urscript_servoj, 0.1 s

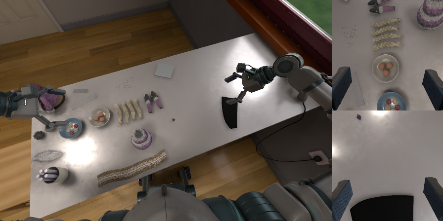R joints 143 73 -121 104 128 -71 127, 502 -308 170, 15 54 -83, 98 -21 4, 96. L joints 100 79 -54 113 -60 87 -47, 450 306 261, 26 -55 -80, -96 -11 -24, 96. Torso joints 181. Base. Camera 191 -7 706, 43 -5 -90, -12 -99 0
servoj([2.4958, 1.2673, -2.1205, 1.8197, 2.2281, -1.2316, 2.2088]) # right
rq_move(0) # right
servoj([1.7473, 1.3780, -0.9365, 1.9706, -1.0539, 1.5114, -0.8153]) # left
rq_move(0) # left
set_torso([0.181])
set_base([0.000, 0.000, 0.0000])

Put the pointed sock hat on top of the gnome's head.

servoj([2.4848, 1.3695, -2.1209, 1.7902, 2.1762, -1.3400, 2.1418]) # right
servoj([1.7476, 1.3774, -0.9367, 1.9704, -1.0550, 1.5122, -0.8148]) # left
set_base([0.000, 0.000, -0.0002])
